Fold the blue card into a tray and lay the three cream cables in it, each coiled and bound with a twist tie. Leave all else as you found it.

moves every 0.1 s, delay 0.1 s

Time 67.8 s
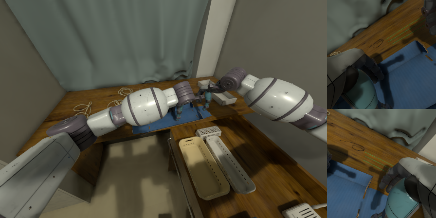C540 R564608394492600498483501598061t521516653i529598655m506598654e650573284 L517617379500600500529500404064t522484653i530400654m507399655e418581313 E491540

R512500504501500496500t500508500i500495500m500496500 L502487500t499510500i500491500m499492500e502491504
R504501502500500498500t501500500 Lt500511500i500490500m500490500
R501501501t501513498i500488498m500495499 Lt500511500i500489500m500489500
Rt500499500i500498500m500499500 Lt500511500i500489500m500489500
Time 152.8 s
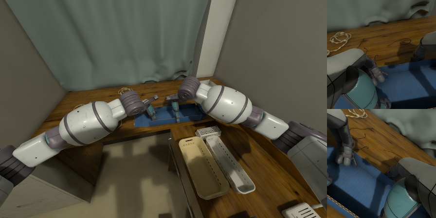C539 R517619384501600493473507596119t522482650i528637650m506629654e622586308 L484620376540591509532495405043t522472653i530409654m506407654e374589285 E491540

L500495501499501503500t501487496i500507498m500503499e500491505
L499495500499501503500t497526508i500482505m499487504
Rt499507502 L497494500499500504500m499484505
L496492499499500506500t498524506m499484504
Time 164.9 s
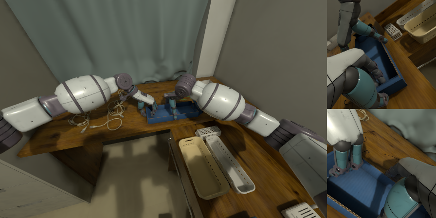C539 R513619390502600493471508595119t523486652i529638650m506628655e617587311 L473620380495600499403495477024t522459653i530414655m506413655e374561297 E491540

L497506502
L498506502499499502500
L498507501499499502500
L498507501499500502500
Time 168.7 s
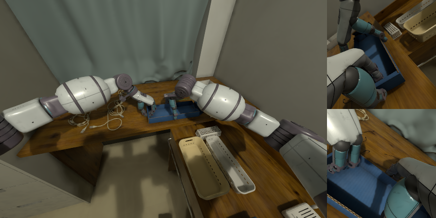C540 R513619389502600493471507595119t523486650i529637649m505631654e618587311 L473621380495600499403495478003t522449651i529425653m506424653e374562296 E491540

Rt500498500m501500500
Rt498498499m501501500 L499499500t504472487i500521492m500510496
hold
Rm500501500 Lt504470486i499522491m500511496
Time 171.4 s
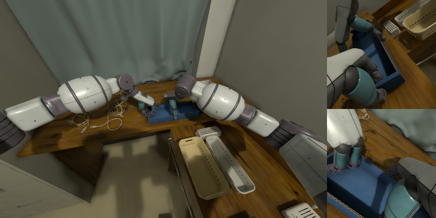C539 R513620389502600492471508595119t521489652i530633651m506630654e617587311 L473622381492600498403492478003t521449651i528426653m506425653e375561297 E491540

L500507500500500502500
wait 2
L500506500t503478491i501515494m500507497
Lt501494498i500505499m500502499
L500505500499500500500t500501500i500499500m500499500
hold
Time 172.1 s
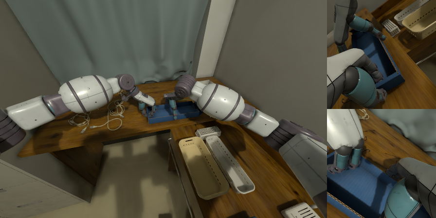C539 R513620390502600492471508595119t521489652i530633651m506630654e617587311 L473623381490600498403490478003t521449652i529426653m505425653e376561298 E491540

L499504500500500499500
L499501500
L500499500t500500499i500497500m500497500
Ri499476505m500482501 L501498500500500499500t500507500i500492501m500493501
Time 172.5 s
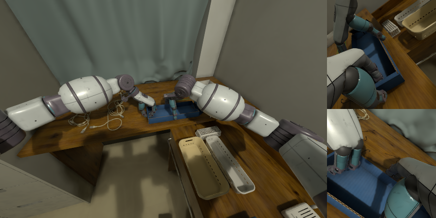C540 R513620389502600492471508595119t521489652i530633651m506630654e617587311 L473623381492600498403491478007t521452652i528425653m506424653e375561297 E491540

L502497500t501516500i500487501m500489501
L501497500501500498500t501517501i501487501m500492501
L501496500t501510501i501493501m500495501
L501495500500500498500t500500501i501501500
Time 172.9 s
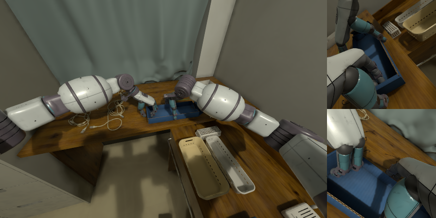C540 R513620389502600492471508595119t522489652i530632651m506630654e617587311 L474622381493600499403493478031t521465652i529412654m506414654e375562297 E491540

L501489499i501505500
L498484498500501498500t500496500i500506500
L495479497501501498500i500505500
L491479496501501497500t500495499i500503499m500504499
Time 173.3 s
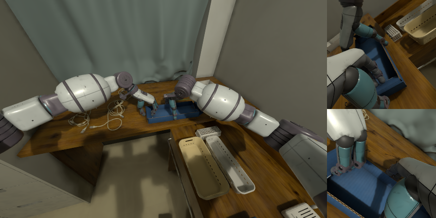C540 R513620389502600492471508595119t522489652i530632651m506630654e617587311 L474617380496600499402496479032t521465653i530414655m505411655e374561296 E491540

Rt499536503m500482502 L486485496t500494499i500503499e488494491
L484493497500500498500t501493499i500503499m500505499e488496490
L489498498500500498500t501494498i500503499
Lt500495498i500503499
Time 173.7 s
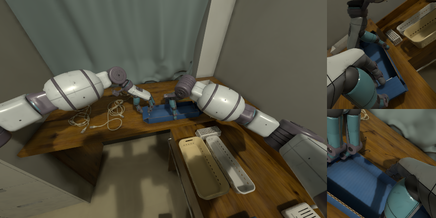C539 R513620390502600493471508595119t522489652i530632651m506630654e618587311 L469611379499600500402499480023t522460652i530418654m505415654e370559293 E491540

Lt500501500i500499500
Lm501500500
L499500501500499499500t500502501i500499501
L496496501501497494500m500501500
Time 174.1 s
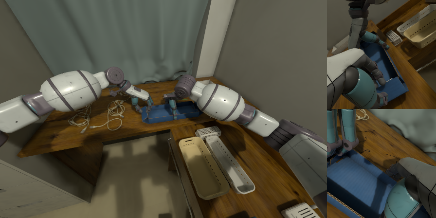C540 R513620390502600493471508595119t522489652i530632651m506630655e617587311 L468611379500600500402500480018t522457651i530419653m505416654e369559292 E491540

L493493501503495488500
L490495500505494484500t500499500i500502500m500502500
L489499499505494482500
L487503499505495482500t500497500i500502500
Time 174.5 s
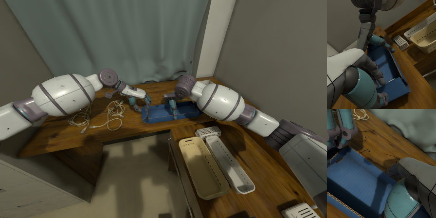C540 R513620390502600493471508595119t522489652i530632651m506630655e617587311 L466609379514599504405515474019t522458652i530419654m506417654e364564286 E491540

L487505499506495483500t499504502i500499501e483525470
L488506498506495483500t499502502i500502501m500504501e486526471
L489508498505496484500t499501501i500504500m500506500e491528473
L494512499504498487500t500497500i500506500m500505500
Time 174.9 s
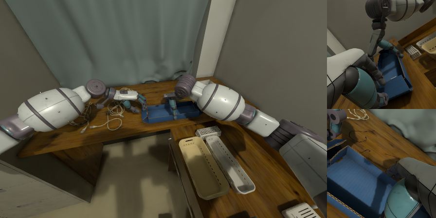C540 R513619389502600493471508595119t521489652i530632651m506630655e617587311 L462610379537592514413540470020t521459653i530420655m506419654e357574274 E491540

L500515500503501490500t500495500i500506500m500505500
Rt499535503m501481501 L507514501503503493500t500495500i500505500m500505500
L511509502502503494500t500496500i500506500m500505500
L513503502501503496500t500495500i500506500m500505500
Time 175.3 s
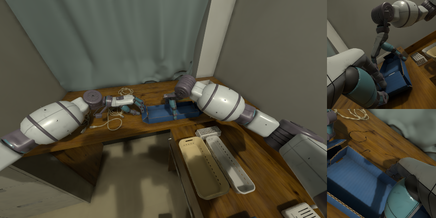C540 R513620389502600493471508595119t521489652i530632651m506630655e618587311 L462615379551584518421554472008t521455654i530427655m506426655e358585268 E491540

L513500502501502497500t500495500i500506500m500505500
L513497502501502498500t500501500i500506500m500505500
L512499501t501495498i500505498m500503498
L509503501
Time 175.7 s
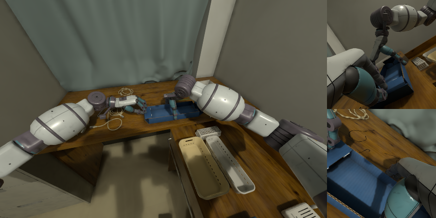C539 R513620390502600492472508596119t521489652i530632651m506630654e617587311 L467614380556581518423558476000t521450653i530433655m506431655e361590270 E491540

L505507500499500501500m500500499e500497503
Lt501496499i500504499m500501500e499497502
L502506500
L502506500500500501500
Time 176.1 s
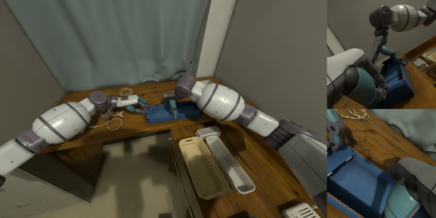C539 R513620390502600492472508596119t521489652i530632651m506630654e617587311 L469614380555581517422558476000t521448652i530433655m506431654e362588272 E491540

hold
hold
hold
Rt500524504i499482505m500486502
Rt500508502i500494502m500495501 L502507500
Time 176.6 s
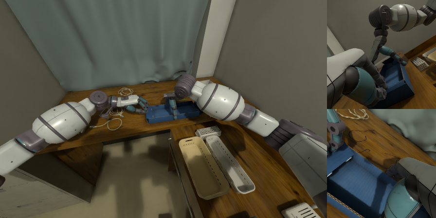C539 R513619390502600492472508596119t521489652i530632651m506630654e617587311 L469614380555582518422558476000t521447652i530434655m506431654e362588272 E491540

Rt500500501i500501500m500501500 L503507500
Rt500501500
Rt500502501i500501499m501502499 L503508501
Rt501503501i500500499 L503508501
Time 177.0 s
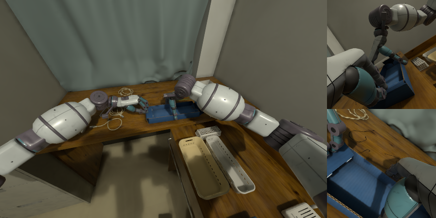C539 R513619390502600492472508596119t520483651i529634650m505631655e617587311 L470614380555582518422558476000t521447652i530434655m506431654e362588272 E491540

R500499501t501502501i500502498m500503498 L503509501
R500495502t502497498i501508494m500507495 L503509501
R500487502t502488494i501514490m500511492e501491503
R500480501t501485490i501518485m500511492 L503509500
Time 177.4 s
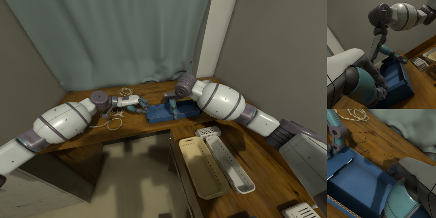C539 R513618390502600493471508595119t521482650i530640646m506636651e617587312 L470614380555582518422558476000t521446651i530433655m506430655e362589272 E491540

R499475501501500501500t499489492i500512491m500507495
R497475500501500503500t498497497i500504498m500502499
R494480500502499506500t500502501i500498504
R491488499503499510500i500496504
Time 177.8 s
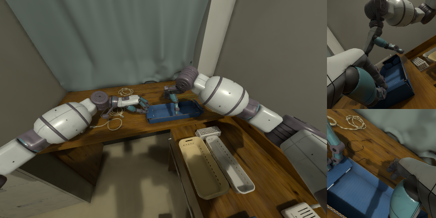C539 R512607389499600494471505596119t520470642i530654636m506645645e618583313 L470614381555581518422558476000t521446652i530433655m506430655e362589272 E491540

R488496498504499514500i500496504
R485500497505499517500i500497502
R483503496505499518500i500497502
R483504496505500519500i500497502e511520480
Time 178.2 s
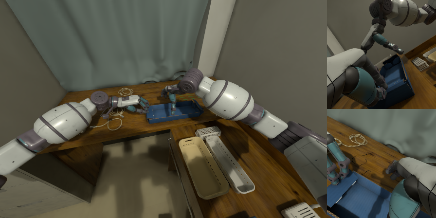C539 R506605388479598501469493595119t522472644i530650640m506644645e621587309 L470614381555581518422558476000t521446652i530433655m506430655e362589272 E491540

R483505496506499519500i500497503e510521479
R484504497506499518500i500497503e508521480
R490504498503500512500i500497502
R497502501501500505500i500497502
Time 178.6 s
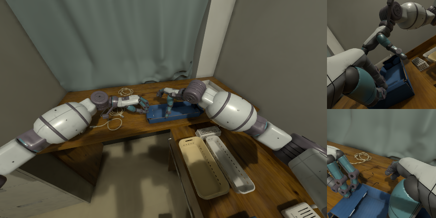C539 R498606387455589508472478593119t522472644i530646643m506644645e624595301 L470614380555581518422558476000t521446652i530433655m506430655e362589272 E491540

R500501502
hold
R500502501
hold
R500502502
R500503502
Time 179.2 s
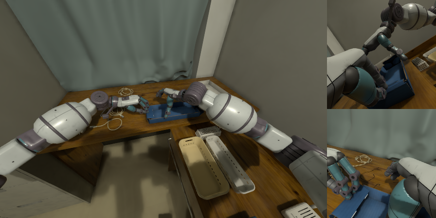C539 R497606387453588508472477593119t522472644i530644645m506644645e625597299 L470614380555581518422558476000t521446652i530433655m506430655e362589272 E491540

hold
hold
hold
Rt506503502i500502499
Rt541528506i502511494m500508500
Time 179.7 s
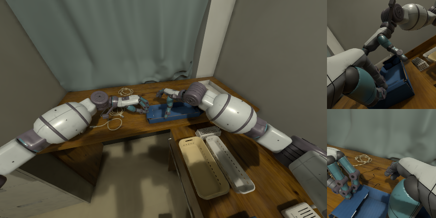C539 R497607387453588508472477593119t522472644i530644645m506644645e625597299 L470614380555581518422558476000t521446652i530433655m506430655e362589272 E491540

Rt571566496i504517490m500523496
Rt573600472i506523484m500533489
Rt532615450i506521482m500535481
Rt487596450i504516486
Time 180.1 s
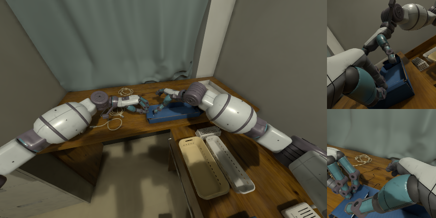C539 R497607387453588508472477593119t577511648i532657638m506660644e625597299 L470614380555581518422558476000t521446652i530433655m506430655e362589272 E491540

Ri502509490
Rt481521489i499499501m500501499
Rt492496506i492472523m500478516
Rt490476516i487432537m500413525
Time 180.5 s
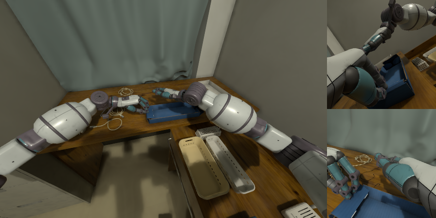C539 R497606387453588508472477593039t582623593i537676621m506689627e625597299 L470614380555581518422558476000t521446652i530433655m506430655e362589272 E491540

Rt476459516i491398529m502375487 Lt500501500i500505498
Rt461448503i496413511m503395453
Rt462455491i500449498m504449447
Rt476472491i500484497 Li500503499
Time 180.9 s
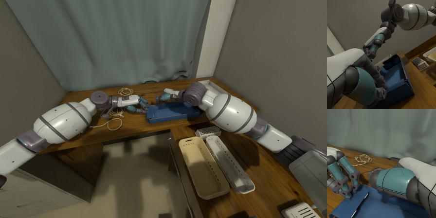C539 R497607387453588508472477593000t557586610i525581658m507565625e625597299 L470614380555581518422558476000t521447651i530433655m506430655e362589272 E491540

Rt487487495i500496499m500497491
Rt493498494i501496499m500500494
R493503499499500502500t497498497i501494498 Lt500499500
R481508494499500507500i501496499m500501497 Li500504498
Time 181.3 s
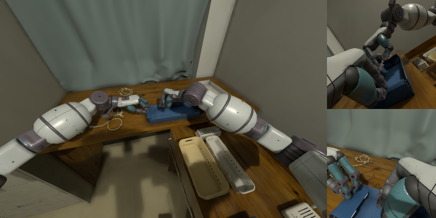C539 R497607387453588508472477593000t533556603i525566655m508554597e625597299 L470614380555581518422558476000t521447651i530433655m506430654e362589272 E491540

R473513491498500509500t498499498 Li500503498
R473515491498500509500t499500499i500499500 Lt501499500i500505498
R480515495499500506500 Lt501500500
R487516497499500504500
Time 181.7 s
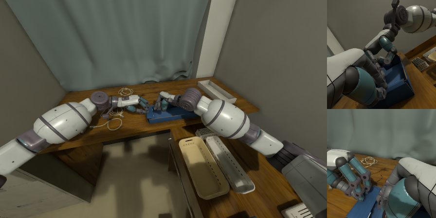C539 R488610384444583506475476594000t530554600i526561654m508555593e620604298 L470614380555581518422558476000t521446651i531432655m506430655e362589272 E491540

R493516499
R495517499
R495516500
R493519499e495507498
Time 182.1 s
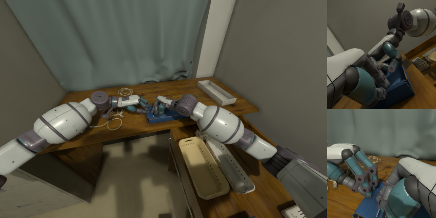C539 R484616383441581506476476594000t530555600i526560654m508555593e617609296 L470614381555581518422558476000t521446651i531432655m506430654e362589272 E491540

R490521498e494508498
R488517499i500499500e492508499
R489510499e492506501 L501508500
R490507499
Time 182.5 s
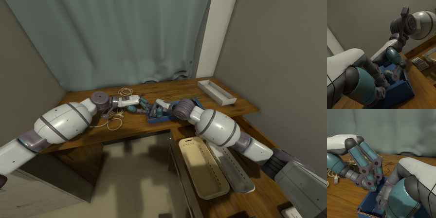C539 R481622382441581505476476594000t530555600i526560654m508555593e615612295 L471614380555582518422558476000t521444650i531431655m506430655e362589272 E491540

R492505499
R492505499
L501509501
L502509501
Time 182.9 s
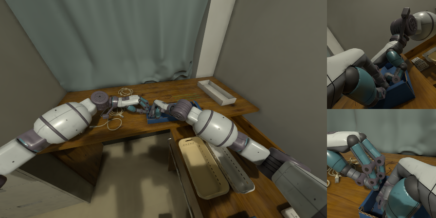C539 R479622382442581505476476594000t530554600i526559653m508555593e613613296 L470614380555582518422558476000t521445650i531431655m506430655e362589272 E491540

Rt499501500
L502510501
L502512501
L503515501
L503517501
Ri500501500 L503519502
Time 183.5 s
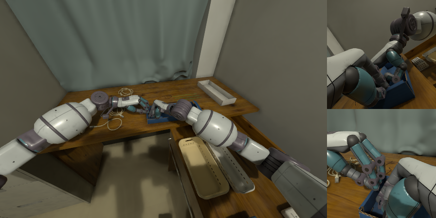C539 R479622382442582506476477594000t530555600i526559653m508555593e613613296 L470614381555582518422558476000t521444650i531431655m506430655e362589273 E491540

L503521502
Rt500501500 L504521502
L504521502
Ri500502501
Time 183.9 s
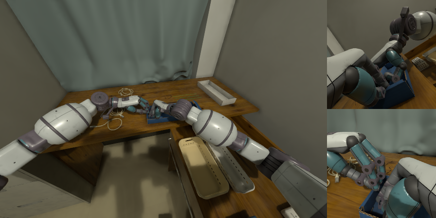C539 R479623382443582505476477594000t530555600i526559653m508555593e613613297 L470615381555581519422558476000t521443650i531430656m506428655e362590273 E491540

hold
R494504499501500501500
Ri500501500
hold
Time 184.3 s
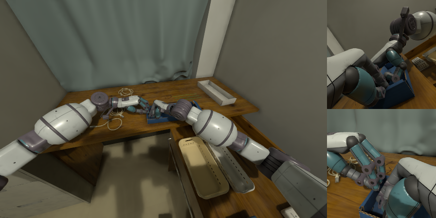C539 R479622382443582506476477594000t530555599i526560654m508555593e613613297 L470615381555581519422558477000t521443650i531429656m506428655e362590273 E491540

hold
R496504500
R497504501
R499504501
R500504501
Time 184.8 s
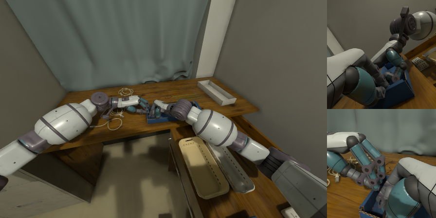C539 R479623382443582505476477594000t530555600i526560654m508555593e613612297 L470615381556581519422559477000t521443650i531429656m506428655e362590273 E491540

R501503501
hold
R501504502i500501500
R501504502
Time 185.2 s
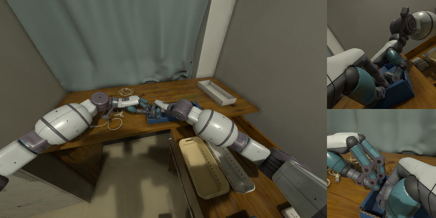C539 R480622382443582505475477594000t530555599i526560654m508555593e614612297 L470615381556581519423559477000t521442650i531429656m506428655e363590273 E491540

hold
hold
hold
R508499504
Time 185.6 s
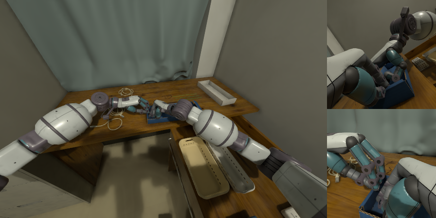C539 R480622382443582505476477594000t530555599i526560654m508555593e614612297 L470615381556581519423559477000t521442650i531429656m506428655e363590273 E491540

R516493505501500499500
R521483506502500496500
R521476507502500493500t500501500
R520476507501500490500t500501500
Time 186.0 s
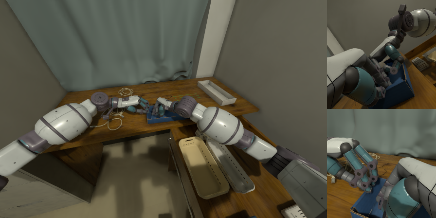C539 R486617383446584507475476594000t530555600i526560654m508555593e618609297 L470615381556581519422559477000t521443650i531429656m506427655e363590273 E491540

R518479507499501488500e507473516
R517485507498502486500t500501500e502474518
R516490507496503485500e498476519
R516495506495503484500
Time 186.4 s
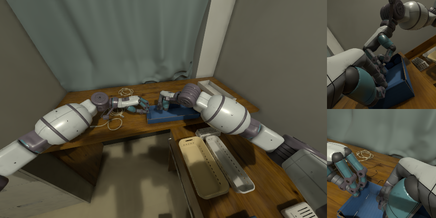C539 R494609385459591508473480594000t530554600i526560654m508555593e621599303 L470615381556581519422559477000t521442650i531429656m506427655e363590273 E491540

R516496506495504484500
R515497506495504484500
R514497506494504483500
R515497506494504483500
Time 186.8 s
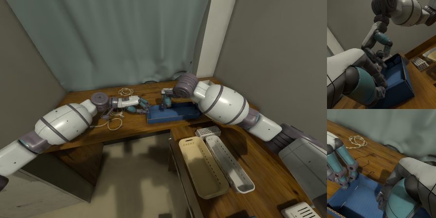C539 R502606386483598502476493597000t530554600i526560654m508555593e618591310 L470615381556581519422559477000t521442650i531429656m506427655e363590273 E491540

R514497506495504484500
R509499505497502490500
hold
R501503503499500499500
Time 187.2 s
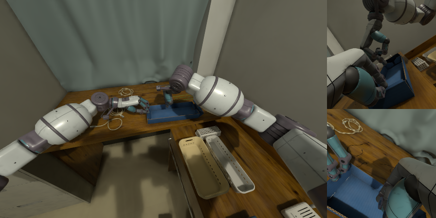C539 R507605386500600497480503598000t530554600i526560654m508555593e613585316 L470615381556581519423559477000t521442650i531429656m506427655e363590273 E491540

hold
hold
Rt499502509i498517504m500501505
Rt496486537i496551503m498515527
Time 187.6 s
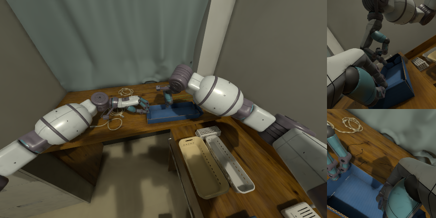C539 R507605386501600497480503598000t530554600i526560654m508555593e613584317 L470615381556581519423559477000t521442650i531429656m506427655e363590273 E491540

Rt495454551i497579490m497557546
Rt495417533i505580476m497588536
Rt494414498i508554473m499583513
Rt498442482m501550495
